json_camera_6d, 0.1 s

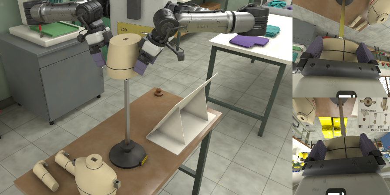R -146 -152 993, 32 87 37, 38 -48 79, 94. L -5 -121 953, -39 70 60, -38 48 -79, 94. Base. Camera 877, 3 -85 -53
{"right": {"position": [-0.146, -0.152, 0.993], "rotation": [-0.866, 0.112, 0.487, 0.383, -0.478, 0.791], "gripper": 0.094}, "left": {"position": [-0.005, -0.121, 0.953], "rotation": [0.840, 0.537, -0.077, -0.377, 0.476, -0.794], "gripper": 0.094}, "base": [0.000, 0.000, 0.000]}

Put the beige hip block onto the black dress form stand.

{"right": {"position": [-0.137, -0.142, 0.996], "rotation": [-0.867, 0.123, 0.483, 0.376, -0.476, 0.795], "gripper": 0.094}, "left": {"position": [-0.009, -0.114, 0.958], "rotation": [0.838, 0.540, -0.077, -0.379, 0.475, -0.794], "gripper": 0.094}, "base": [0.000, 0.000, 0.000]}
